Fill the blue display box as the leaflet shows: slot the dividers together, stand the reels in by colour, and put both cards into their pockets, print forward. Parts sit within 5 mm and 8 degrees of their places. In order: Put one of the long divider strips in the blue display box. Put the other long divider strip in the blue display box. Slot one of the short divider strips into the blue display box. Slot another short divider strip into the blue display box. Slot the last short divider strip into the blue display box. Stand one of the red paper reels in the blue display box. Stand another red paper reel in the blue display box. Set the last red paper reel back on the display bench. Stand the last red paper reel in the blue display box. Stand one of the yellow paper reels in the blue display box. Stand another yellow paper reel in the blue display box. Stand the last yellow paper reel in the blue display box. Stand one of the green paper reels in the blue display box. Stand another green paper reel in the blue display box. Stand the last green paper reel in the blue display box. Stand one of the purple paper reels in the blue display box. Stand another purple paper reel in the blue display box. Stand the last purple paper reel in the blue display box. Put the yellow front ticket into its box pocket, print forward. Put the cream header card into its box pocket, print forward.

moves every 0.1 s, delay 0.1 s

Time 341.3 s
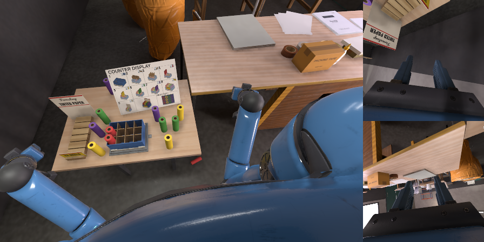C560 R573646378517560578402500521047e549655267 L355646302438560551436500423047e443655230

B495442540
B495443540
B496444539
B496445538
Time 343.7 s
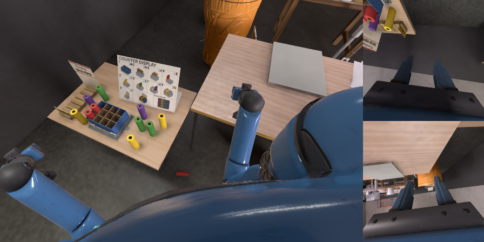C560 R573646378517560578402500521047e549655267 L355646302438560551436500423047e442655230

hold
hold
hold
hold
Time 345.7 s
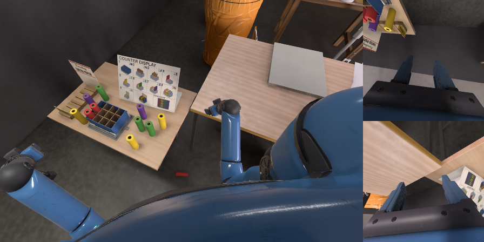C560 R546684378487581557412516456080e549655267 L355646302438560551436500423047e443655230

R477531487494483497500
R477531485495483498500
R476531483495482499500
R477531482495482498500
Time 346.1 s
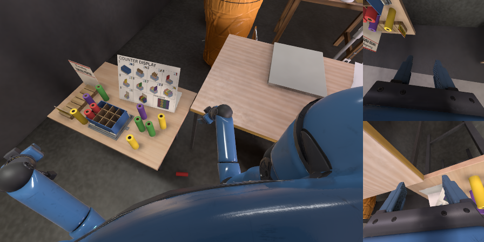C560 R535699372477586545427515433080e548655266 L355646302438560551436500423047e442655230

R478530481495483499500
R478530479495483500500
R479529477495482500500
R479528475495482500500
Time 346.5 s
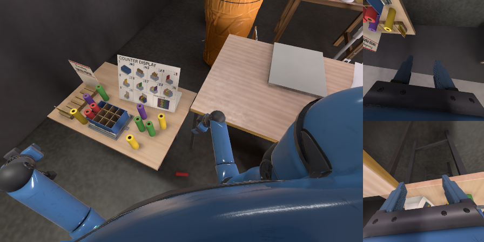C560 R525713364468590530448511415080e548655266 L355646302438560551436500423047e443655230

R480528474496482500500
R481527472496482501500
R483526471496483502500
R484524472497484502500
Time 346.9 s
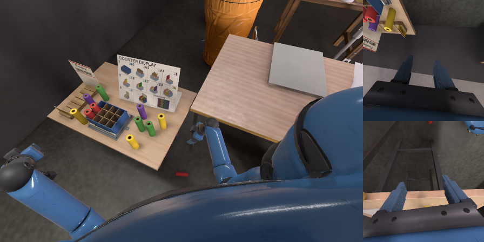C560 R516725352462591514474504403080e548655266 L355646302438560551436500423047e443655230

R488517478498488501500
R493510486498492501500
R497505493
hold
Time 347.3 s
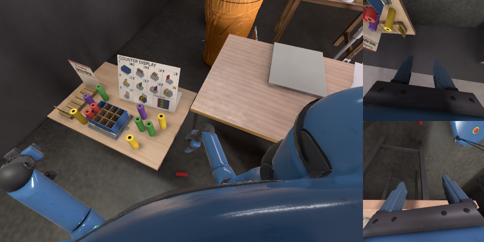C560 R510734343458591503493500400080e548655266 L355646302438560551436500423047e443655230

hold
hold
R500500500 L500501500
R500503500e500503500 L500503500e500503500
R500507500e500507500 L500506500e500507500
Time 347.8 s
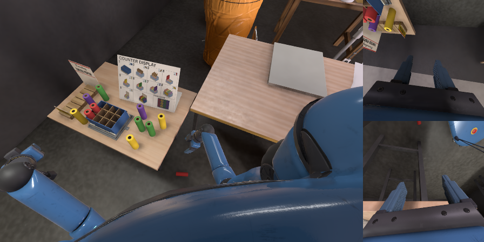C560 R510734342458591503493500400080e548655266 L355646302438560551436500423047e443655230

R500510500e500511500 L500510500e500511500
R500513500e500515500 L500513500e500515500
R500517500e500518500 L500517500e500518500
R500520500e500520500 L500520500e500520500
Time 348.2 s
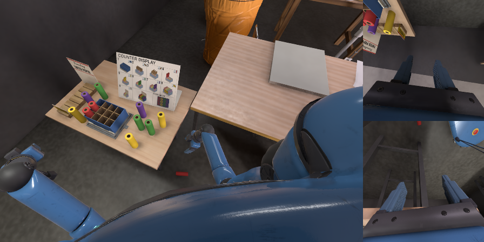C560 R510734342458591503493500400080e548654266 L355646302438560551436500423047e443654230

R500522500e500520501 L500523500e501521499
R500525500e500520502 L500526500e503521498
R500524500e500520502 L500524500e502520498
R500521500e500520500 L501520499e501520500
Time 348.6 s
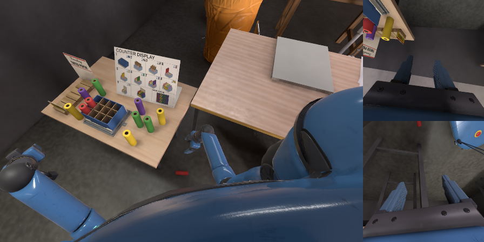C560 R510736342458591503494500400080e548654266 L355648302438560551436500423047e443654230

R500518500e500520500 L500518499e500520500
R501519500e500520500 L500519500e500520500
R501520500e500520500 L500520500e500520500
R500519500e500520500 L500519500e500520500
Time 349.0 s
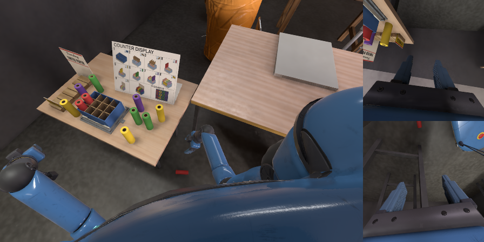C560 R510736342458591503493500400080e548654266 L355648302438560551436500423047e443654230

R500519500e500520500 L500520500e500520500
R500519500e500520500 L500519500e500520500
R500520500e500520500 L500520500e500520500
R500520500e500520500 L500519500e500520500
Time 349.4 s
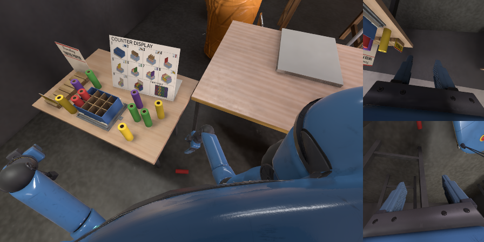C560 R510736342458591503493500400080e548654266 L355648302438560551436500423047e443654230

R500519500e500520500 L500519500e500520500
R500518500e500520500 L500519500e500520500
R500520500e500520500 L500521500e501520500
R500521500e500520500 L500520499e500520500
